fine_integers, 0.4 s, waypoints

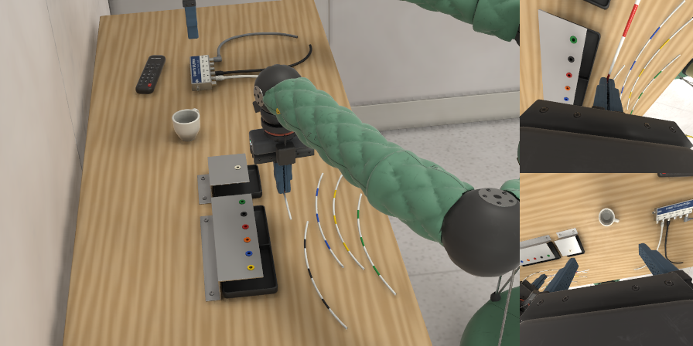R 859 -219 298, 0 0 -100, 0 -100 0, 110. L 717 126 110, 0 1 -100, -99 -10 0, 2. Camera 838 1413 1101, -5 -80 -60, -99 10 -5
85940,-21947,29781,31403,17,-28,11000,71653,12578,10978,-23232,21011,167,156

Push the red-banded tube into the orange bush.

85935,-21832,29807,31400,22,-12,11000,75673,15880,15067,-27204,18862,-5072,0
